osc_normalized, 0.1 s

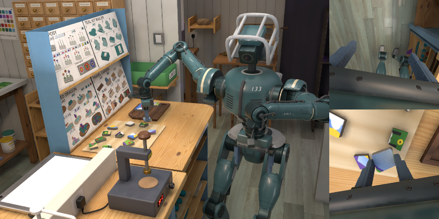R 168 -561 82, 0 0 -100, -75 -66 0, 42. L 537 215 211, 0 0 -100, 0 -100 0, 110. Base. Camera 1554 583 886, -74 -54 -39, -57 82 -5

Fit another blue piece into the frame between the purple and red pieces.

[-0.109, -0.083, 0.001, -0.003, 0.003, -0.235, 0.28, 0.000, 0.000, 0.000, 0.000, 0.000, 0.000, -1.00, 0.000, 0.000, 0.000]
